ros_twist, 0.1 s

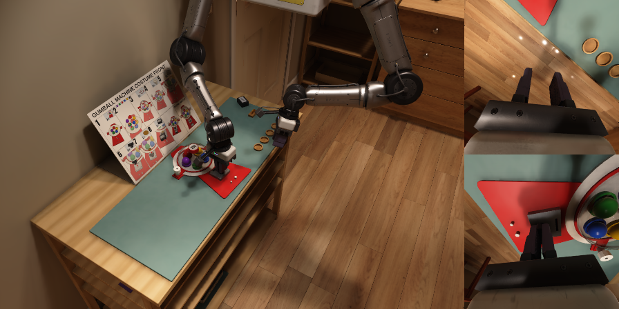R 409 -8 54, 0 1 -100, -10 -100 -1, 7. L 262 142 138, 28 -12 -95, -88 -43 -21, 34. Base. Camera 1185 494 999, -62 -37 -69, -51 86 0

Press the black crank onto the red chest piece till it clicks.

right_twist: {linear: {x: 0.000, y: 0.000, z: 0.000}, angular: {x: 0.00, y: 0.00, z: 0.00}}
right_gripper: {position: 0.020}
left_twist: {linear: {x: 0.000, y: 0.000, z: 0.000}, angular: {x: 0.00, y: 0.00, z: 0.00}}
left_gripper: {position: 0.034}
cmd_vel: {linear: {x: 0.000, y: 0.000}, angular: {z: 0.00}}
